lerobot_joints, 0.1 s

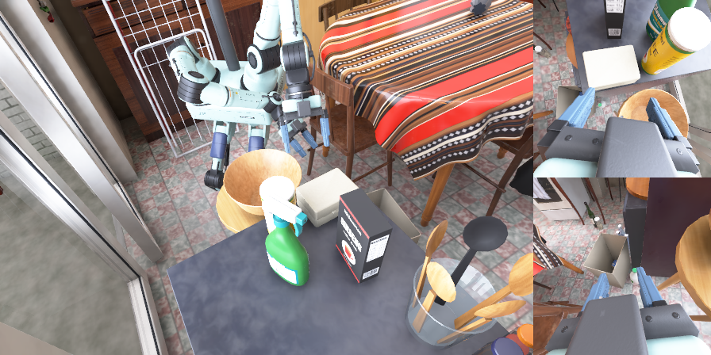R joints -33 85 39 107 -152 61 107, 122 372 680, 39 69 -61, 87 -50 -1, 52. L joints 50 -4 27 109 -21 24 10, 363 424 922, 51 22 -84, 40 -92 0, 94. Torso joints 226. Camera 975 568 1479, -62 -28 -73, -29 95 -12
{"right_j1.pos": -33.3, "right_j2.pos": 84.9, "right_j3.pos": 38.8, "right_j4.pos": 107.0, "right_j5.pos": -152.1, "right_j6.pos": 61.0, "right_j7.pos": 106.9, "right_grip.pos": 55, "left_j1.pos": 49.9, "left_j2.pos": -3.9, "left_j3.pos": 26.9, "left_j4.pos": 109.4, "left_j5.pos": -21.1, "left_j6.pos": 24.3, "left_j7.pos": 10.2, "left_grip.pos": 100, "t1.pos": 225.6}

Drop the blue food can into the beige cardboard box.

{"right_j1.pos": -33.3, "right_j2.pos": 84.9, "right_j3.pos": 38.8, "right_j4.pos": 107.0, "right_j5.pos": -152.1, "right_j6.pos": 61.0, "right_j7.pos": 106.9, "right_grip.pos": 55, "left_j1.pos": 46.4, "left_j2.pos": 0.9, "left_j3.pos": 33.5, "left_j4.pos": 100.9, "left_j5.pos": -35.3, "left_j6.pos": 29.3, "left_j7.pos": 25.1, "left_grip.pos": 100, "t1.pos": 225.6}
